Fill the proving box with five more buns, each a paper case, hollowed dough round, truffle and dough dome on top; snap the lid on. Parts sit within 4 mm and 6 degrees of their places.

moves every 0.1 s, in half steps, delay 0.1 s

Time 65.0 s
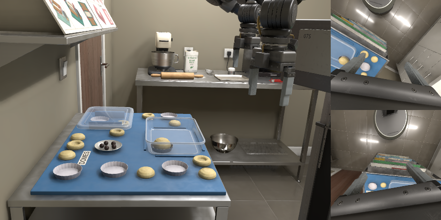C516 R582543559500600500540500408110e555463614 L569547443500600500540500408110e630465433

hold
L508498502500502500500
L520496505500504500500
L542492509500506500500
L568488515500510500500
L589484518500514500500
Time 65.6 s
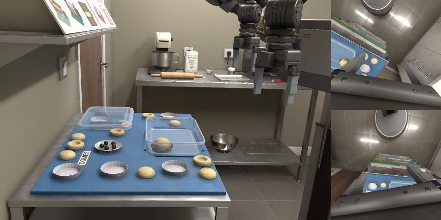C516 R581543559500600500540500408110e555463614 L574546444500600500538500407110e632464431

L601484520500518500500e575480459
L601484520500518500500e575480465
L597484520501516498500e573482469
L578486518501512498500e558488477
L556490514501510498500
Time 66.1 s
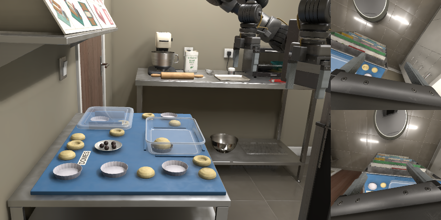C516 R582543559500600500540500408110e555463614 L597542448499600500525500403110e650459422

L531496508
hold
hold
hold
hold
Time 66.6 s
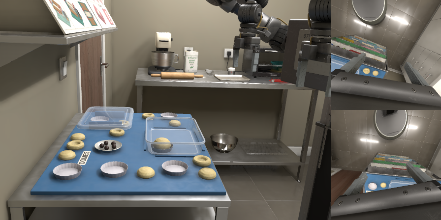C516 R582543559500600500540500408110e555463614 L602541450500600500521500402110e655458419

hold
R502510501e500512500 L501510498e500510500
R500528500e500528500 L500528500e502528501
R500546500e500546500 L500546500e500546500
R498554499e498552499 L500554500e500552500
R500554500e498552499 L500552500e499552497
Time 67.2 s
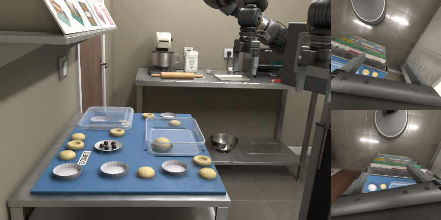C516 R582548559500600500540500408110e555468613 L602546450500600500521500402110e655463419

R500544500e502544501 L500544500e502546501
R502526501e504530502 L500526500e502530501
hold
hold
hold
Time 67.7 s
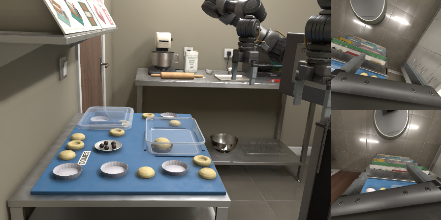C516 R582557558500600500540500408110e555477614 L602555450500600500521500402110e655472420

hold
L500502500
B501500501
B508500507
B520500519
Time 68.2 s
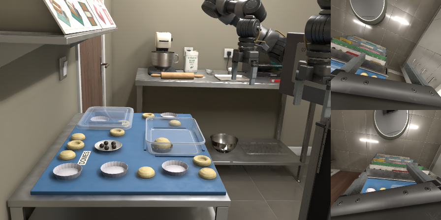C516 R582557558500600500540500408110e555477613 L602555450500600500522500402110e655472419

B535501534
R491504491 L493506492 B548502546
B558503554
L497504492 B562503557
B562503557
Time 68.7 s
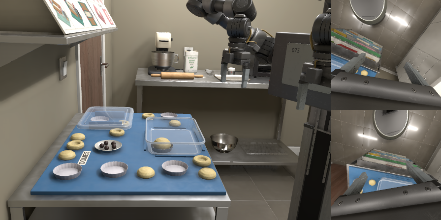C516 R565557538500600499551500414110e532477589 L600555433500600500534500406110e656472409

B558503554
B550502546
B539501536
B525501523
L502498505 B511500510
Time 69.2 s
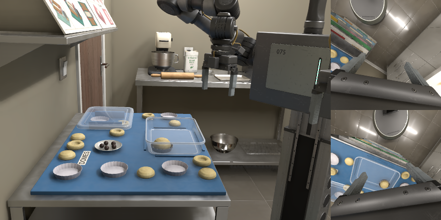C516 R546557504500600500566500425110e504477549 L598555406500600500550500413110e658472394

L503496508 B503500494
B503500480
B507500466
R493502501 L492502498 B510500454
B513500444
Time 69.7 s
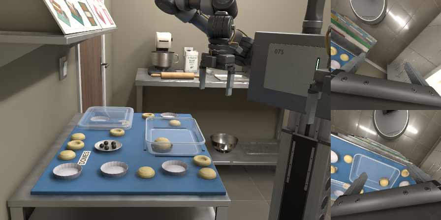C516 R543556505500600500563500423110e502477550 L593554406499600500547500412110e651472391

B515500435
L500498504500502500500 B516499428
B517499421
R501500503 L500498504 B518499419
B518499419
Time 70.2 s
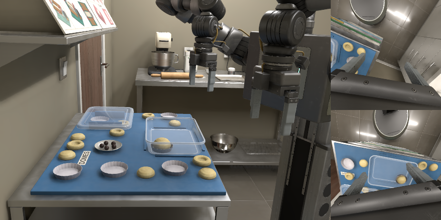C516 R533556523500600500543500410110e504477577 L557555415500600500524500403110e611472387

B517499420
B517499424
B515499432
B513499440
B511499451
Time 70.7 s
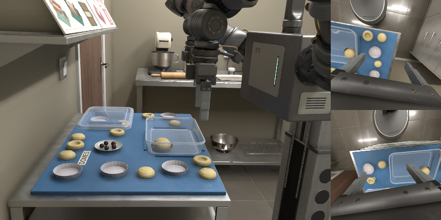C516 R527557547500600500518500402110e515477607 L522555437500600500497500400110e566472395

L504500497 B509500462
B506500476
hold
R502500496 L504500495
hold
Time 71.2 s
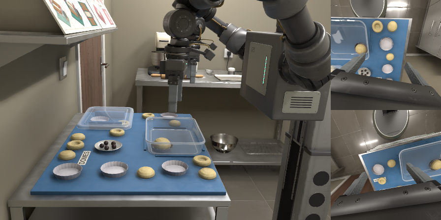C516 R527557558500600500505500400110e522477619 L508555449500600500485500401110e547472402

L502500496500498500500
hold
R499500502
hold
hold
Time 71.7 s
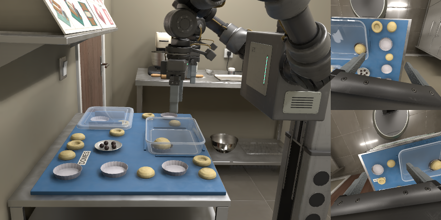C516 R527557557500600500506500400110e521477618 L509555448500600500486500401110e548472401

hold
R496506503500504500475 L500508500500504500475
R492516507500510500500e502500505 L500518500500510500500
R482532514500520500500e503502508 L501536503500518500500
R475542519500530500500e504502511 L501548503500526500500
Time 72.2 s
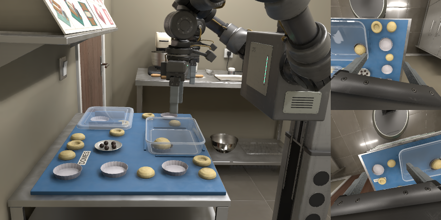C516 R527558558500600500503500400109e521477618 L509556448500600500484500401093e547473401

R471552524500536500500e498512513 L502560501500532500500
R470554525500540500500e492524516 L500564500500536500500
R469556527500540500500e485538517 L502568501500536500500
R467556526500540500500 L501568503500536500500
R467556526500538500500 L501564503502536501500
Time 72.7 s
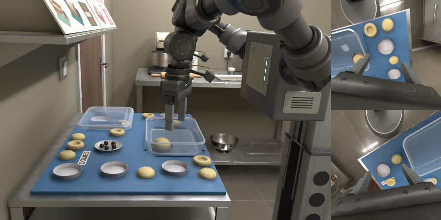C516 R520570563500600500474500403085e520482621 L509570448501600500459500409085e542480400

R470556525499538502500 L502564501502536501500
R470556525501538503500 L504562500500534500500
R470556525502540501500 L504560502499532502500
R470556525500538500500 L501544503499524502500
R471552524500536500500 L499530502500516500500
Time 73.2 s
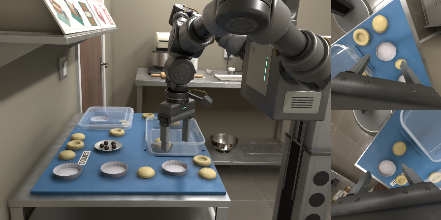C516 R513584569500600500445500417085e516493626 L510586449500600500434500425085e536490400

R478538518499526502500 L500514500
R488524512499518502500 Le499498502
R496512505
hold
hold
